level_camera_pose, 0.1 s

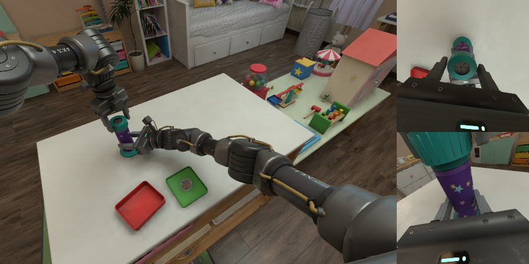R -292 583 503, -95 24 18, 18 0 98, 49. L -287 484 504, 0 100 0, 51 0 86, 69. Camera 1427, 0 73 69, 100 0 0
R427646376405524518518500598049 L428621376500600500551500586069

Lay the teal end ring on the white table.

R427646376405524518518500598036 L428621376500600500584500555069
